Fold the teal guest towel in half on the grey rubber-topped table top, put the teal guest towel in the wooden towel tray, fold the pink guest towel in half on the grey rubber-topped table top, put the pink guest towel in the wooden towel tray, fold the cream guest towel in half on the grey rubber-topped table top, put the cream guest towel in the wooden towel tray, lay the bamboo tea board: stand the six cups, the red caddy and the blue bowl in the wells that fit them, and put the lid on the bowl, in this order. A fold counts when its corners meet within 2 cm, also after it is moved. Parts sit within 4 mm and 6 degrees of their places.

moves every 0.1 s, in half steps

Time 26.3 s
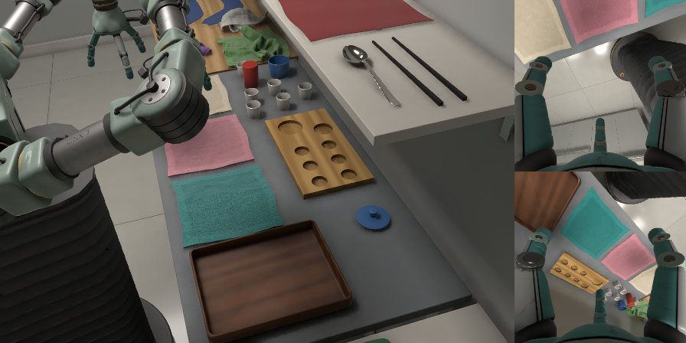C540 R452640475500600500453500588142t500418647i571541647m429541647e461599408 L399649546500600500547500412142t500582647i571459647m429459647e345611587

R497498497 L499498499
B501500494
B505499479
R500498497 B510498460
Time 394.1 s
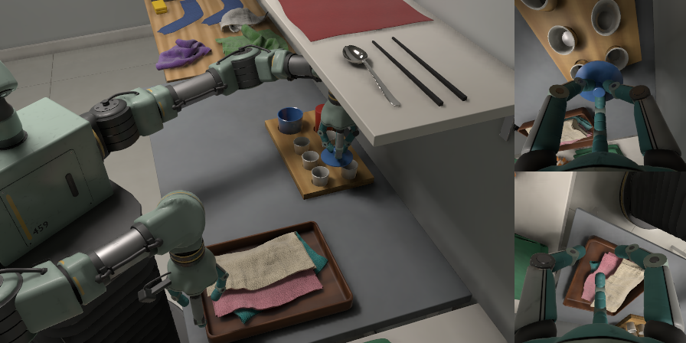C540 R462695385500600500482500598051t500467647i529516646m471517646e405634342 L538692498500600500590500543014t500513647i514492646m487492647e481652535

L444492606
L443492604
L444492606
L442492607
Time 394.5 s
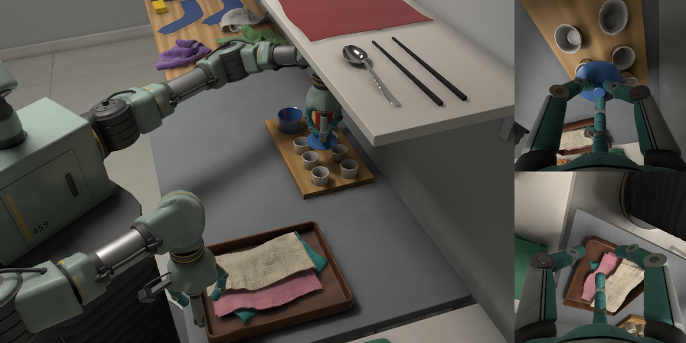C540 R462695385500600500482500598051t500467647i529516646m471517646e405634342 L530692514500600500590500543014t500513647i514492646m487492647e471654547

L442492607
L442492607
Re503502503 L444492606e432496550
L447494606e431486545
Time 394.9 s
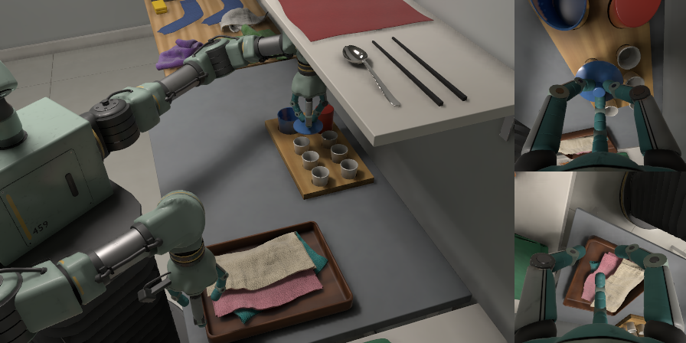C540 R462695385500600500482500598051t500467647i529516646m471517646e405634342 L522691531500600499590500543014t500513647i514492646m487492647e460655556

L448496604e432476541
L453496603e435472536
L459498595
L464500586
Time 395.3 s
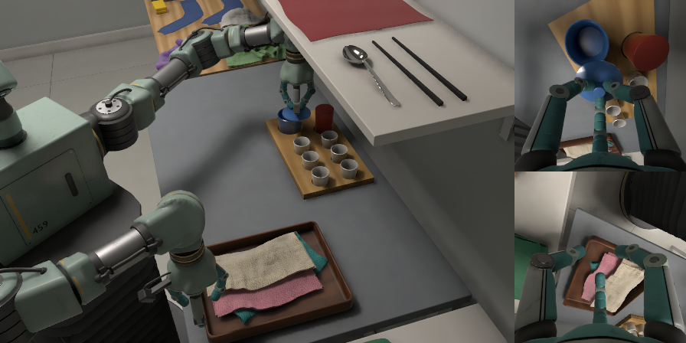C540 R462695385500600500482500598051t500467647i529516646m471517646e405634342 L515691547500600500591501543014t500513647i514492646m487492647e449651563

L470500569
L475500557
L480500541
L487498530
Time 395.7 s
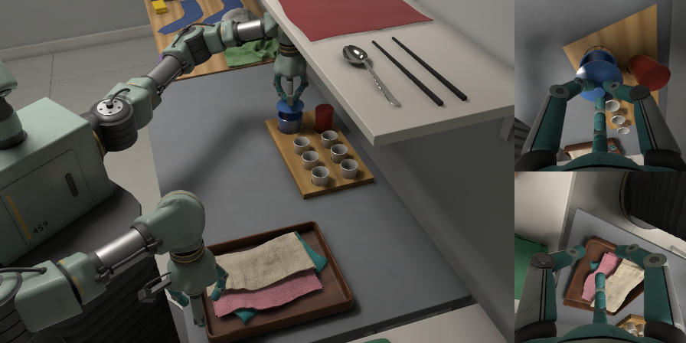C540 R462695385500600500482500598051t500467647i529516646m471517646e405634342 L512692557500600499590501543014t500513647i514492646m487492647e444650565

L492498518
hold
hold
hold
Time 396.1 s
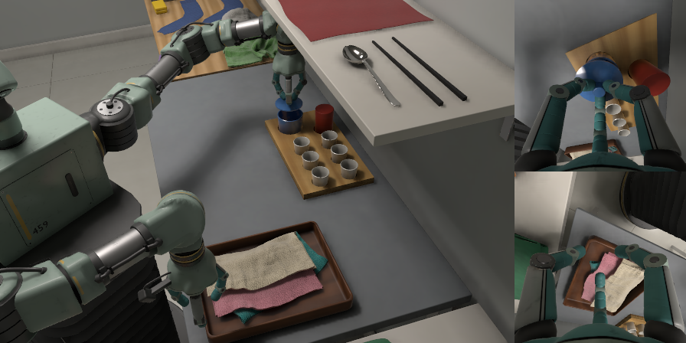C540 R462695385500600500482500598051t500467647i529516646m471517646e405634342 L511692560500600500590500543014t500513647i514492646m487492647e443650566

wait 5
L497500497
L497506497
L500512497
L500514497
